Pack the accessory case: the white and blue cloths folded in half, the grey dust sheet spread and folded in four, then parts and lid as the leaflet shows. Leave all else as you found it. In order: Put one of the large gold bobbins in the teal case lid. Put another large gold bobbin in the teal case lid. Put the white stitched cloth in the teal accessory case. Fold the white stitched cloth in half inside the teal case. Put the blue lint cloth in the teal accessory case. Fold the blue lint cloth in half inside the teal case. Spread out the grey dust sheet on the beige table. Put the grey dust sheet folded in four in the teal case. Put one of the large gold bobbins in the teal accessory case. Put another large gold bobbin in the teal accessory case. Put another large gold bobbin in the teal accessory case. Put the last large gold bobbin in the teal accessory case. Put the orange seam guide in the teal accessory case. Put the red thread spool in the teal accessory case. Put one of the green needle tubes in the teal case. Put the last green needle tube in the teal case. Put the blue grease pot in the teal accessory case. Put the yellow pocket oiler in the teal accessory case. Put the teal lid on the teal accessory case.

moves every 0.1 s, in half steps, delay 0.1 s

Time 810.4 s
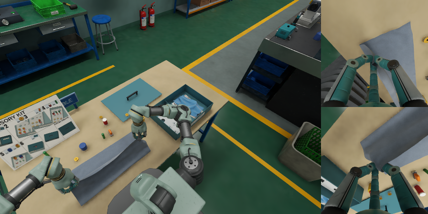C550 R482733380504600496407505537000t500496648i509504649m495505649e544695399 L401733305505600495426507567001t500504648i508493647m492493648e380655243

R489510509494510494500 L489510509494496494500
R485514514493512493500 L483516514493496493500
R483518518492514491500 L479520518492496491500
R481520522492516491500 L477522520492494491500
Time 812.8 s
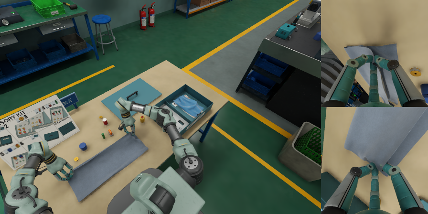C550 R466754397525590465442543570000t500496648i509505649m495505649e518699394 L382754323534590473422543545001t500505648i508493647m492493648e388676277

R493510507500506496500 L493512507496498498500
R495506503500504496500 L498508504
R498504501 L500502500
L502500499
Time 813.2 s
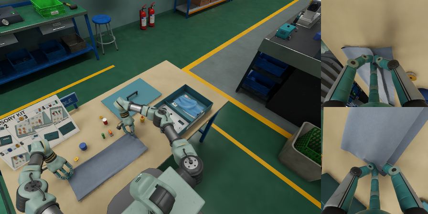C550 R464756399527589463447545571000t500496648i509505649m495505649e514699392 L380757325536589471422546543001t500505648i508493647m492493648e392680283

Re491492496
hold
hold
hold
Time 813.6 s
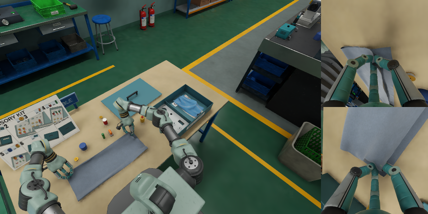C550 R464757399527589463447546572000t500496648i509505649m495505649e513698392 L380757326536589471422546543001t500505648i508493647m492493648e392681284

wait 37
Rt500513493i482489488m517488488 Lt500486492i486510491m515512490
Rt500504495i490494492m508494492 Lt500495495i494506494m507507493
Rt500489499i503502496m495502497 Lt500509498i505500498m496500498
Rt500483500i510506498m487506498 Lt500516499i511496500m489496499
Rt500483500i510507499m486507499 Lt500516500i511495501m488495501
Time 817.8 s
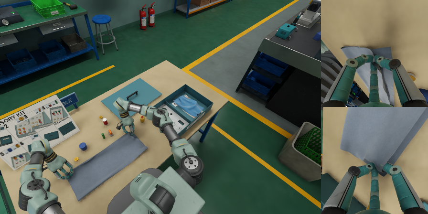C550 R464757399527589463447546572001t500493646i510504647m493505647e513698392 L380757326536589471422546543003t500507647i509494646m491494646e392681284

Rt500490500m490505501 Lt500510500m492496501
Rt500497500 Lt500503500i503498500
Ri501501500
Rt500501500
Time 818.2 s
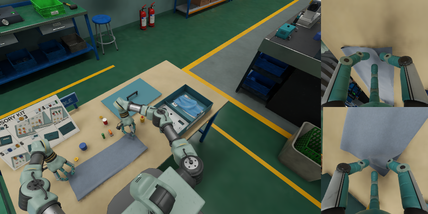C550 R464757399527589463447546572029t500477647i519511646m481511647e513698392 L380757326536589471422546543028t500522646i519489646m481489647e392681284

L504498495
hold
hold
L504500495
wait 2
L502500496
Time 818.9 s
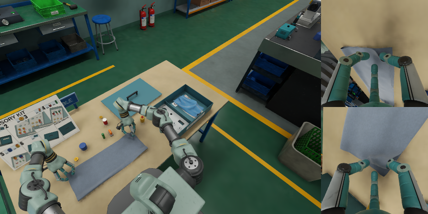C550 R464757399527589463447546572028t500478647i519511646m481511647e513698392 L380757326536589471422546543028t500522646i519489646m481489647e392681284

hold
hold
R502496499
R500492500 L503494498
R498488501 L502488499
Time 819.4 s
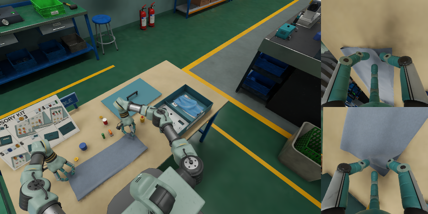C550 R464757399527589463447546572028t500478647i519511646m481511647e513698392 L380758326536589471422546543028t500522646i519489646m481489647e392681284

R497484502 L498482501
R498480504 L496478500
R498478504 L496476500
R498478504 L496476500
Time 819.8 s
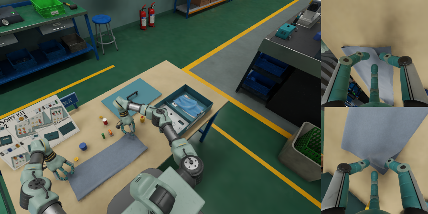C550 R463755400527589463447546572028t500478647i519511646m481511647e512697392 L379756326536589471422546543028t500522646i519489646m481489647e393681285

R496478505 L497476502
R496476505 L498474501
R496472505502496503500 L500470500501498502500
R498466501504492507500 L501464497503496505500
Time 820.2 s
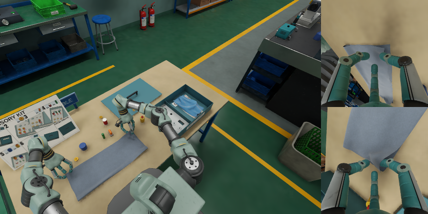C550 R462752401527589463447546572028t500478647i519511646m481511647e510694392 L378752327536589471422546543028t500522646i519489646m481489647e394680287

R499458498506486513500 L504456495505492511500
R499450498508482516500 L506450494507490515500
R501446497509478518500 L507446493509488518500
R501446497509476518500 L508444495509488518500
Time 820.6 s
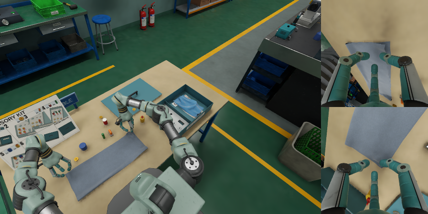C550 R462746402524591467440541569028t500478647i519511646m481511647e513691394 L378746328533591474419541541028t500522646i519489646m481489647e391673282

R499446498510476520500 L508444495509488518500
R499446498510476520500 L508446495509488518500
R499450498509478518500 L508450495508488516500
R501458497509482513500 L507458496506490513500
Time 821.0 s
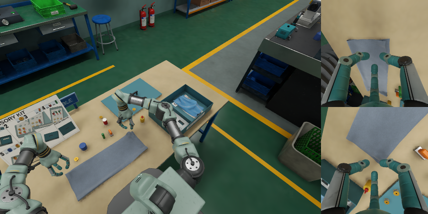C550 R461737402518595476427529562028t500478647i519511646m481511647e518686396 L378737327524595482412530537028t500522646i519489646m481489647e387663273

R501472497505488508500 L505470497504494510500
R501484497
hold
L501496497
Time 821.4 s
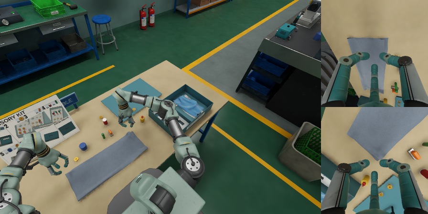C550 R461732402514597481421522557028t500478647i519511646m481511647e521684397 L379732327519597485409523534028t500522646i519489646m481489647e386659269

hold
hold
L502498496
hold
hold
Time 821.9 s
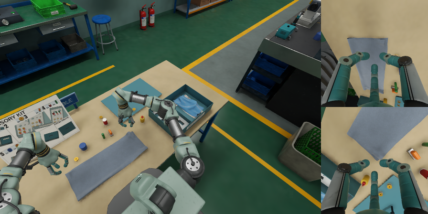C550 R461732402514597481421522556028t500478647i519511646m481511647e521684397 L379732327519597485409523534028t500522646i519489646m481489647e386659269

hold
R500498500 L500500500
hold
hold
hold
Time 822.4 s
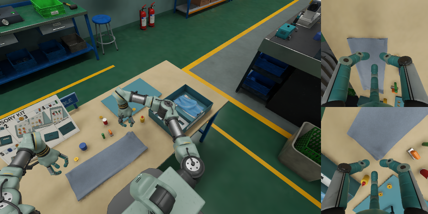C550 R461732403514597481421522557028t500478647i519511646m481511647e521684397 L378732327519597485409523534028t500522646i519489646m481489647e386659269

Rt500498500i501501500m499501500 Lt500502500i502499500m498499500
R501496497501498502500t500490500i509505500m491505500 L505498497t500510500i509495500m491495500
R498496494499492503500t500482500i516509500m484509500 L510498496501498502500t500518500i516491500m484491500
R496496493499484503500t500482500i517509500m483510500 L515498498501496502500t500518500i516490500m484490500
R491496489499474506500t500488500i511506500 L522498498501494502500
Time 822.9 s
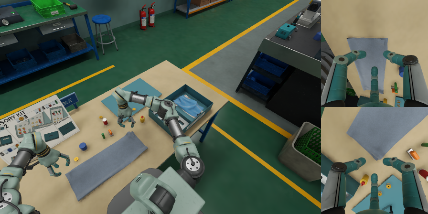C550 R460732403513597481419522555054t500464647i530517647m470517647e521684397 L379732327519597486409522534054t500536647i530483647m470483647e386659269

R486496485499466506500 L529498498502492503500
R482496483498460508500 L534498497500492504500i502499500m498499500
R482494483498458508500 L537498495500492504500
R482494483498458508500 L537500495500492504500
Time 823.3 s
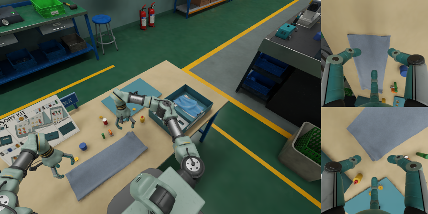C550 R458731401514598483409519538071t500456647i537521646m462522647e519683397 L384732327517598487407520530071t500544647i538478646m463478647e385658267

R483494485498458508500 L537500495502492503500
R482494483498456508500 L537500495502490503500
R482494483500456507500 L537498495502490503500
R482494483500456507500 L538498497500490504500
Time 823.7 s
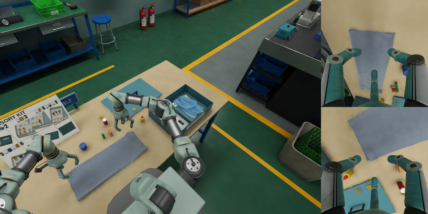C550 R454731399513598485402515514071t500456647i538522646m462522647e517681396 L389733327516598489405518525071t500544647i538478646m462478647e385658265

R482494483498458508500 L537500498500492504500
R483496485498458508500 L537500498500492504500
R482494483498458508500 L536500496502492503500e502496503
R482494483498458508500 L537498495502492503500
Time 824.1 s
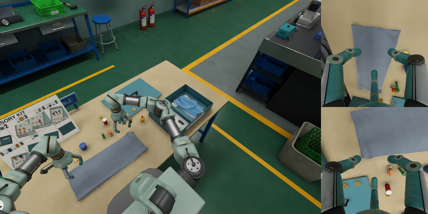C550 R451731396512599488401510489071t500456647i538522646m462522647e514680395 L395733326514599490403516520071t500544647i538478646m462478647e384657264

R482494483498458508500 L537498495502492503500
R483494485498456508500 L537500495500492504500
R485494484498456508500 L538500497500490504500
R482494483498456508500 L538500497502490503500
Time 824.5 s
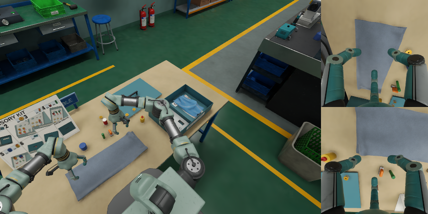C550 R447730394510599490407506464071t500456647i538522646m462522647e512679394 L401734326512599491402513516071t500544647i538478646m462478647e385656263

R482496483498458508500 L538500497502490503500
R482494483500458507500 L536500496502492503500
R482494483500458507500 L536500496500492504500
R482496483498458508500 L537500498500492504500
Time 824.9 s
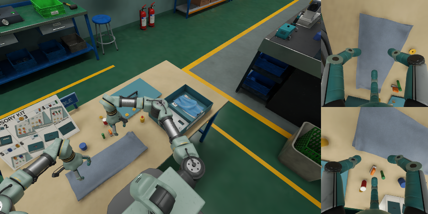C550 R444729391508599491418502442071t500456647i538522646m462522647e510678394 L407734326510599493401511511071t500544647i538478646m462478647e385656264

R482498483498458508500 L538502500500492504500
R483502480500456507500 L539504501502492503500
R482506479502456506500 L538508504502492503500
R479510478500456504500 L539510506502492503500
